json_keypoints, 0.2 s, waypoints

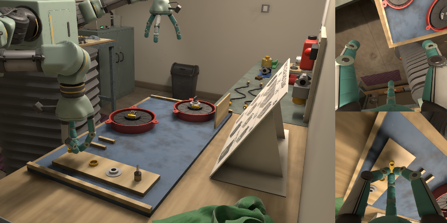R 400 -477 64, 0 0 -100, 20 98 0, 3, tips 0 -10 147, 10 7 147, -6 4 145. L 491 107 289, 0 0 -100, 0 -100 0, 142, tips 0 82 147, 71 -41 147, -71 -41 147. Base. Camera 767 -1119 452, -18 91 -37, 98 20 3
{"right": {"points": [400.3, -476.9, 183.8, 397.8, -488.2, 63.7, 402.5, -465.4, 63.8], "thumb": [0.0, -10.1, 146.8], "index": [9.8, 7.3, 146.9], "middle": [-5.7, 3.6, 145.5]}, "left": {"points": [490.7, 107.2, 409.5, 490.7, 26.1, 289.5, 490.4, 188.2, 289.5], "thumb": [0.0, 82.0, 146.6], "index": [71.1, -41.0, 146.5], "middle": [-71.1, -41.0, 146.5]}, "base": [0.0, 0.0, 0.000]}

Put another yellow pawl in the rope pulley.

{"right": {"points": [407.2, -428.0, 207.2, 408.5, -437.7, 87.1, 405.4, -418.0, 87.2], "thumb": [0.0, -5.4, 144.7], "index": [4.8, 2.8, 144.1], "middle": [-3.2, 2.0, 143.9]}, "left": {"points": [490.9, 107.5, 409.4, 490.9, 26.4, 289.4, 490.6, 188.5, 289.3]}, "base": [0.1, 0.0, 0.000]}
